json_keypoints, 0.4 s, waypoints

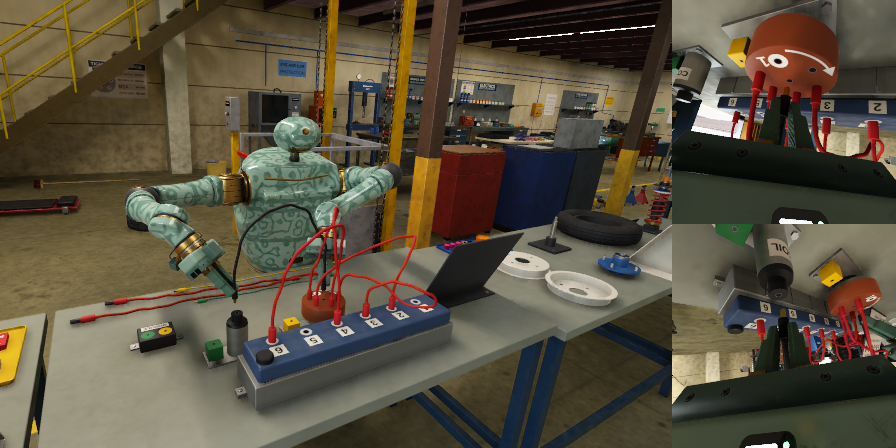R 618 -387 175, 46 53 -71, -76 65 -1, 12. L 597 -121 133, 60 -36 -72, 50 86 -1, 11. Base. Camera 1465 -623 627, -81 50 -31, 50 86 6
{"right": {"points": [562.0, -451.3, 260.2, 629.9, -397.7, 175.5, 605.6, -376.9, 175.2]}, "left": {"points": [525.1, -78.5, 219.2, 604.6, -107.7, 132.8, 588.9, -134.7, 133.1]}, "base": [0.0, 0.0, 0.000]}

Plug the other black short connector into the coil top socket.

{"right": {"points": [563.4, -448.6, 247.7, 627.1, -391.2, 163.1, 611.6, -377.9, 162.9]}, "left": {"points": [532.7, -80.2, 213.3, 610.1, -113.9, 127.5, 599.9, -131.5, 127.6]}, "base": [0.0, -0.1, 0.000]}
